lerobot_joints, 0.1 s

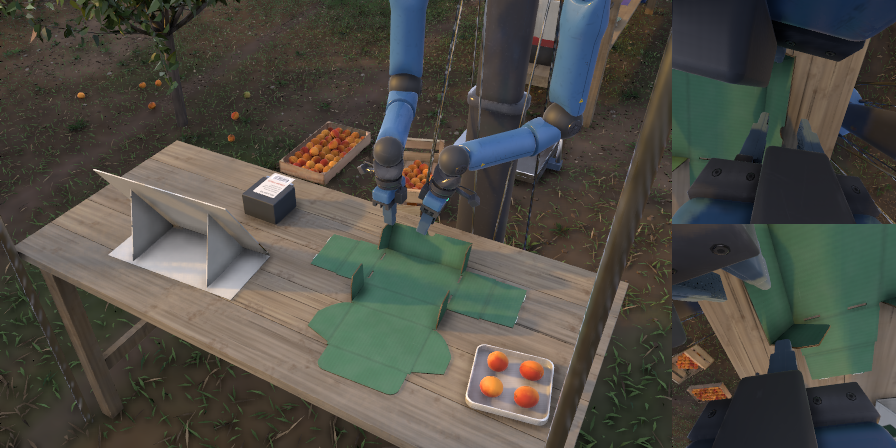R joints -19 -7 99 2 -96 -69, 357 -115 96, -8 0 -100, 100 -3 -8, 0. L joints -36 -8 99 12 -81 -53, 327 -21 94, 1 -27 -96, -100 -4 0, 42. Torso joints 845. Base. Camera 1562 484 1120, -67 -43 -61, -52 85 -3
{"right_j1.pos": -18.7, "right_j2.pos": -7.0, "right_j3.pos": 98.9, "right_j4.pos": 1.6, "right_j5.pos": -96.2, "right_j6.pos": -69.3, "right_grip.pos": 0, "left_j1.pos": -35.9, "left_j2.pos": -8.3, "left_j3.pos": 98.6, "left_j4.pos": 12.1, "left_j5.pos": -80.7, "left_j6.pos": -52.9, "left_grip.pos": 45, "t1.pos": 845.0, "forward.pos": 0.0, "left.pos": 0.0, "turn_left.pos": 0.0}

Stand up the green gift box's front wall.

{"right_j1.pos": -18.7, "right_j2.pos": -6.9, "right_j3.pos": 98.6, "right_j4.pos": 1.6, "right_j5.pos": -96.0, "right_j6.pos": -69.3, "right_grip.pos": 0, "left_j1.pos": -36.4, "left_j2.pos": -8.4, "left_j3.pos": 98.6, "left_j4.pos": 11.6, "left_j5.pos": -80.6, "left_j6.pos": -50.9, "left_grip.pos": 45, "t1.pos": 844.9, "forward.pos": 0.2, "left.pos": 0.0, "turn_left.pos": 0.0}
